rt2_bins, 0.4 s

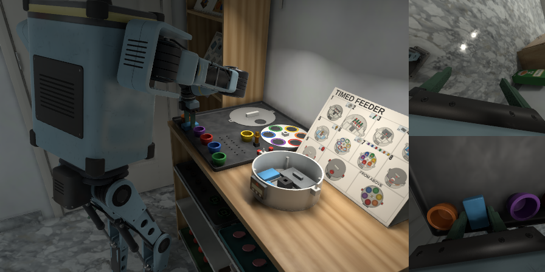R 423 -19 828, -1 -2 -100, -43 -90 2, 47. L -17 321 458, -62 17 -76, -26 87 41, 110. Base. Camera -585 -829 1454, 71 52 -47, 58 -81 -1

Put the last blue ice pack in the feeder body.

0 128 128 128 128 128 128 173 128 128 128 128 128 128 0 128 128 128
